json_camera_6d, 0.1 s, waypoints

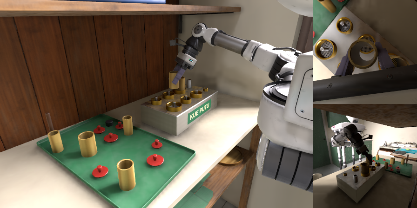R 75 -107 873, -50 83 24, -20 -38 90, 43. Base. Camera 420, -3 -92 -40
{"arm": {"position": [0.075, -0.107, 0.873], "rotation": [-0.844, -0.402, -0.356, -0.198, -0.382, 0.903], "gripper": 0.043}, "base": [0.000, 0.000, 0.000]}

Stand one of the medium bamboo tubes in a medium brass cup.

{"arm": {"position": [0.071, -0.106, 0.873], "rotation": [-0.839, -0.403, -0.365, -0.210, -0.379, 0.901], "gripper": 0.033}, "base": [0.000, 0.000, 0.000]}
